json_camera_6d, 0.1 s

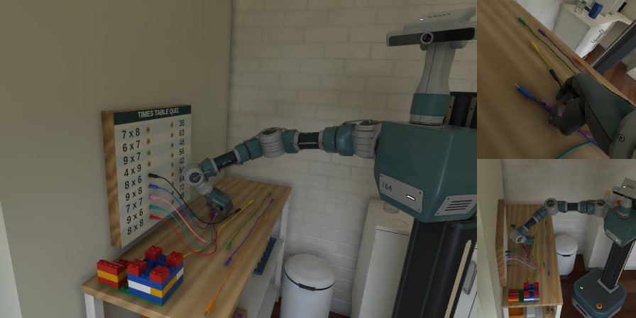R -76 222 1117, -7 87 49, 100 4 7, 3, tips 18 34 105, 18 60 108, 6 43 74, -10 40 66, -21 39 59. Base. Camera 511, 5 -96 -26
{"arm": {"position": [-0.076, 0.222, 1.117], "rotation": [-0.042, -0.491, 0.870, 0.996, 0.043, 0.072], "gripper": 0.003, "thumb": [0.018, 0.034, 0.105], "index": [0.018, 0.060, 0.108], "middle": [0.006, 0.043, 0.074], "ring": [-0.010, 0.040, 0.066], "little": [-0.021, 0.039, 0.059]}, "base": [0.000, 0.000, 0.000]}

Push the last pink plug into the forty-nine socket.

{"arm": {"position": [-0.063, 0.225, 1.117], "rotation": [-0.042, -0.490, 0.871, 0.997, 0.040, 0.071], "gripper": 0.007, "thumb": [0.018, 0.029, 0.107], "index": [0.018, 0.063, 0.108], "middle": [0.006, 0.043, 0.074], "ring": [-0.010, 0.040, 0.066], "little": [-0.021, 0.039, 0.059]}, "base": [0.000, 0.000, 0.000]}
